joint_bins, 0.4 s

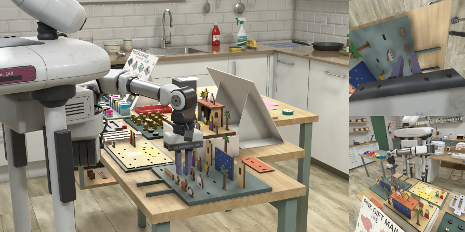R joints -62 109 78 136 68 85 29, 552 -58 928, -1 0 -100, -97 24 1, 19. Torso joints 569. Base. Camera -355 -1253 1483, 57 78 -25, 81 -59 -1

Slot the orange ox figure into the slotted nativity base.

130 128 131 129 130 126 126 45 128 128 128 128
